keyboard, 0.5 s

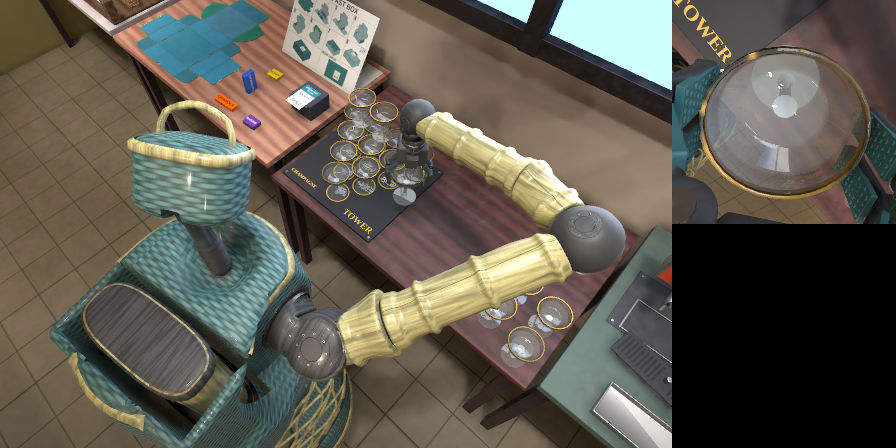R 173 1005 781, -1 100 -1, 99 0 -12, 90. Base. Camera 1279, -3 85 53, 100 3 0

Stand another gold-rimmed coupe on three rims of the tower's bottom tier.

> a52 r40 w98 e11 x10
